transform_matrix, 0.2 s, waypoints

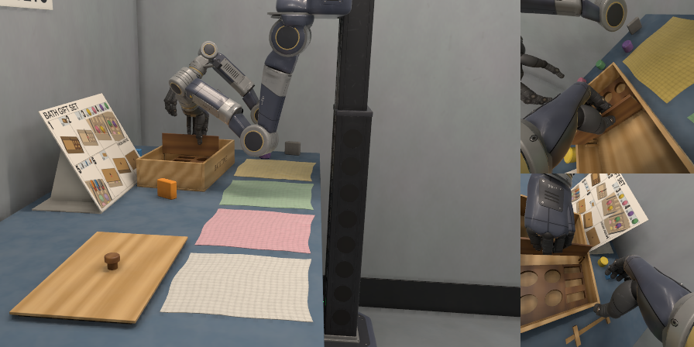R 463 -155 188, 1 0 -100, 72 70 0, 64, tips 15 7 124, 21 86 126, 4 87 125, -12 87 121, -28 89 109. L 373 -5 117, 1 -5 -100, 15 99 -4, 0, tips 16 -37 124, 21 -52 126, 5 -52 125, -12 -52 121, -27 -52 109. Base. Camera 34 1750 475, 8 -96 -26, -100 -8 2
right matrix: -0.698 0.716 0.006 0.463 0.716 0.698 -0.001 -0.155 -0.005 0.003 -1.000 0.188; gripper: 0.064; thumb: 0.015 0.007 0.124; index: 0.021 0.086 0.126; middle: 0.004 0.087 0.125; ring: -0.012 0.087 0.121; little: -0.028 0.089 0.109
left matrix: -0.989 0.149 0.014 0.373 0.148 0.988 -0.047 -0.005 -0.020 -0.044 -0.999 0.117; gripper: 0.000; thumb: 0.016 -0.037 0.124; index: 0.021 -0.052 0.126; middle: 0.005 -0.052 0.125; ring: -0.012 -0.052 0.121; little: -0.027 -0.052 0.109
base: 0.000 0.000 0.000

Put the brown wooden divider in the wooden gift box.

right matrix: -0.699 0.715 0.008 0.463 0.715 0.699 -0.001 -0.155 -0.006 0.005 -1.000 0.188; index: 0.021 0.087 0.126; little: -0.027 0.090 0.109
left matrix: -0.988 0.155 0.012 0.373 0.155 0.987 -0.046 -0.005 -0.019 -0.044 -0.999 0.115; gripper: 0.001; thumb: 0.018 -0.064 0.112; index: 0.019 -0.033 0.118; middle: 0.005 -0.048 0.122; ring: -0.012 -0.051 0.120; little: -0.026 -0.051 0.109
